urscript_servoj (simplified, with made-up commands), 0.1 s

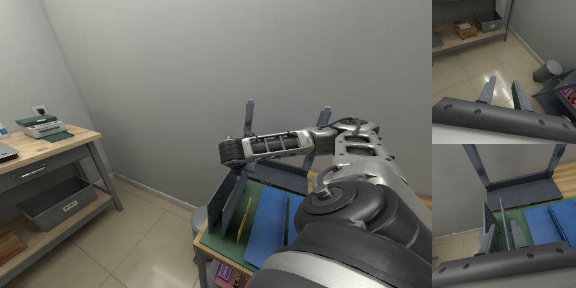R joints 40 90 -51 135 41 -105 -64, 326 -476 183, 20 -69 -69, -96 -28 0, 30. L joints -24 43 35 119 -106 67 -28, 392 394 125, 67 -32 -67, -43 -90 0, 35. Torso joints 470. Base. Head -48 28. Camera 101 -68 521, 59 -66 -47, -74 -67 0
right: servoj([0.6912, 1.5678, -0.8861, 2.3493, 0.7220, -1.8303, -1.1086])
right: rq_move(186)
left: servoj([-0.4245, 0.7472, 0.6182, 2.0836, -1.8428, 1.1738, -0.4872])
left: rq_move(175)
set_torso([0.470])
set_base([0.000, 0.000, 0.0000])
set_head([-0.8369, 0.4876])

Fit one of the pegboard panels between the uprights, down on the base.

right: servoj([0.6476, 1.5673, -0.9224, 2.3042, 0.6702, -1.7592, -1.0942])
set_base([0.000, 0.000, -0.0001])
